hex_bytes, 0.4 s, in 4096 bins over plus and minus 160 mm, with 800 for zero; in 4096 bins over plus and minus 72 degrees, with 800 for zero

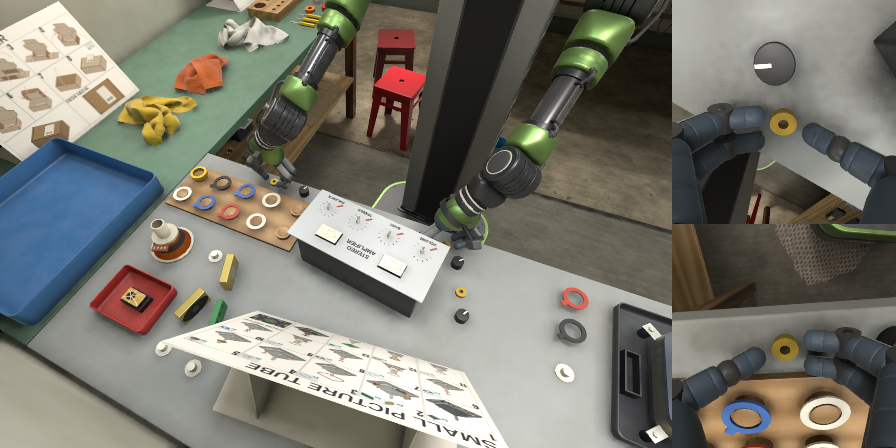R -191 696 643, 0 100 0, 92 0 -40, 28, tips 0 -23 129, 12 23 130, -12 23 130. L 225 695 432, 0 100 0, -99 0 -15, 28, tips 0 23 130, 12 -22 131, -12 -22 131. Base. Camera 703, -3 81 58, 100 4 0

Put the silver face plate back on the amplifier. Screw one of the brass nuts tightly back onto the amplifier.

8018018277F57FD801E4C80084A7FF8007B08008007B08007FD805828800800800E628007AF7FF80084E80080084E800800800800
